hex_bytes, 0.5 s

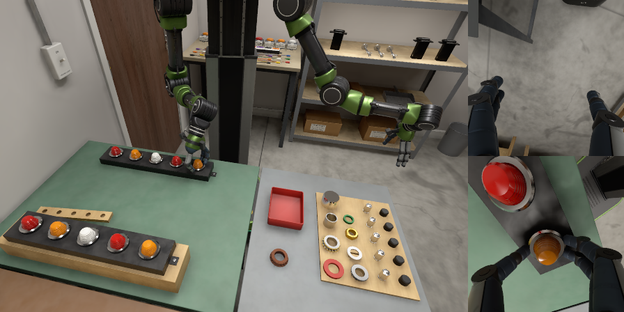R -128 716 784, 3 100 -1, 57 -1 82, 48, tips 0 -32 144, 12 34 145, -12 33 146. L 726 703 879, 0 100 0, -1 0 100, 126, tips 0 75 145, 12 -74 147, -12 -74 147. Camera 761, 2 65 76, 100 -3 0

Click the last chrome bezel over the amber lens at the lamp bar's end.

7EF7EE6FB800800800BD38008008008008008008008008008007EB805800800800000800800800800800800800800800
